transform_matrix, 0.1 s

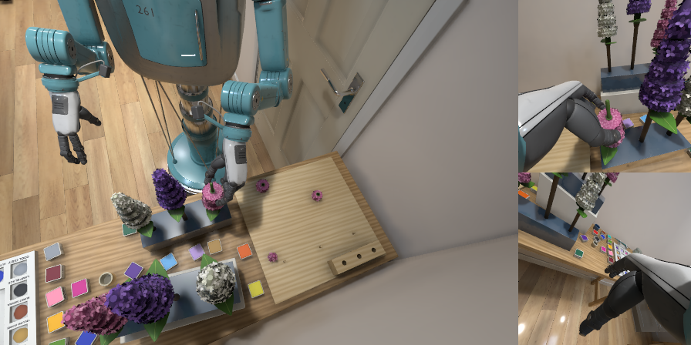R 416 -162 172, 0 0 -100, 100 0 0, 96, tips 15 -12 123, 21 106 124, 4 106 125. L 534 182 202, 32 -47 -82, -82 -57 0, 28, tips 15 -16 124, 15 -75 125, 6 -44 63. Base. Camera 751 249 761, -45 6 -89, -7 99 10
right matrix: 0.000 1.000 0.000 0.416 1.000 0.000 0.000 -0.162 0.000 0.000 -1.000 0.172; gripper: 0.096; thumb: 0.015 -0.012 0.123; index: 0.021 0.106 0.124; middle: 0.004 0.106 0.125
left matrix: 0.466 -0.823 0.325 0.534 -0.675 -0.568 -0.471 0.182 0.572 0.001 -0.820 0.202; gripper: 0.028; thumb: 0.015 -0.016 0.124; index: 0.015 -0.075 0.125; middle: 0.006 -0.044 0.063
base: 0.000 0.000 0.000

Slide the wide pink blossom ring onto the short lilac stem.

left matrix: 0.465 -0.823 0.327 0.533 -0.674 -0.569 -0.472 0.182 0.574 -0.001 -0.819 0.186; gripper: 0.029; thumb: 0.015 -0.015 0.124; index: 0.015 -0.076 0.125; middle: 0.006 -0.045 0.063
